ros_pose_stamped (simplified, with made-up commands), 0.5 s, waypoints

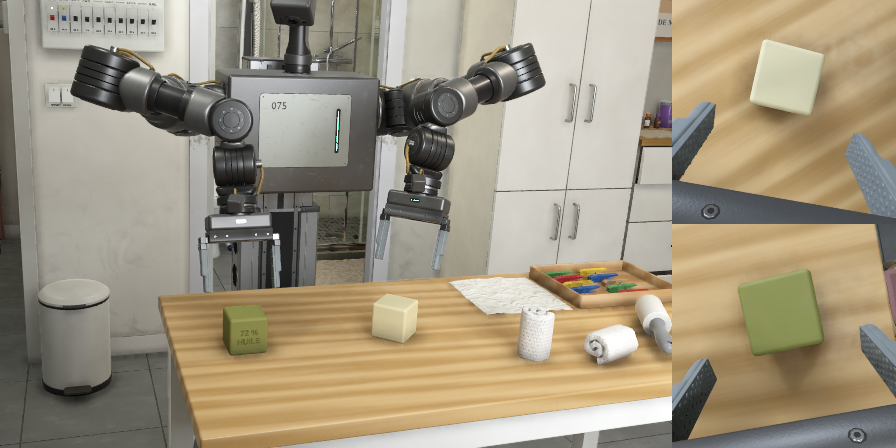R 565 -230 935, 35 1 -94, 1 -100 -1, 110. L 568 80 966, 24 -24 -94, -69 -73 0, 100. Camera 1829 -498 1403, -91 31 -26, 31 95 5
right_pose: {position: {x: 0.5651, y: -0.2303, z: 0.9350}, orientation: {x: -0.984, y: -0.003, z: -0.177, w: 0.003}}
right_gripper: {position: 0.1098}
left_pose: {position: {x: 0.5678, y: 0.0803, z: 0.9656}, orientation: {x: 0.915, y: -0.365, z: 0.160, w: 0.066}}
left_gripper: {position: 0.0998}

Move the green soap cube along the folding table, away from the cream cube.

right_pose: {position: {x: 0.5461, y: -0.2304, z: 0.9690}, orientation: {x: -0.985, y: 0.002, z: -0.174, w: 0.003}}
left_pose: {position: {x: 0.5678, y: 0.0810, z: 0.9652}, orientation: {x: 0.915, y: -0.365, z: 0.159, w: 0.065}}
